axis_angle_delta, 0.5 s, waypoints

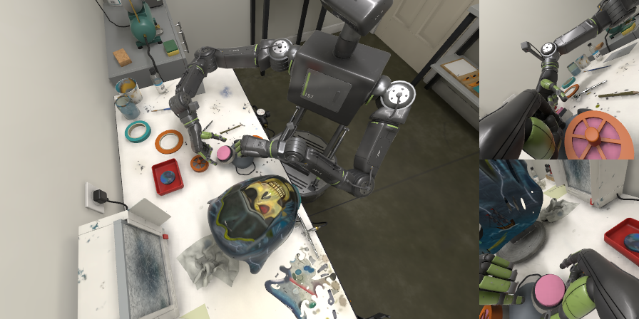R 479 -229 73, -34 71 -62, 94 22 -27, 58, tips 15 -2 125, 15 96 126, 6 44 74, -10 40 64, -21 38 57. L 428 -160 70, 16 -50 -85, -25 81 -53, 0, tips 21 -44 81, 17 -50 125, 6 -43 74, -10 -41 66, -22 -39 59. Base. Camera 757 101 786, -36 -30 -88, -56 83 -5

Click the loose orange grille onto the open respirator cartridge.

right position: 5.5 -7.0 0.6; rotation: -0.67 -0.73 -0.10 16.1; gripper: 6.0; thumb: 0.0 -0.2 0.0; index: 0.0 0.2 0.0; middle: 0.0 0.0 -0.1; ring: 0.0 0.0 0.1; little: 0.0 0.1 0.3
left position: 0.1 -0.1 -1.1; rotation: 0.88 0.46 0.09 1.1; thumb: 0.0 0.0 0.0; index: -0.2 -0.2 0.0; middle: 0.0 0.0 0.0; ring: 0.0 0.0 0.0; little: 0.0 0.0 0.0
base: 0.0 0.0 0.0
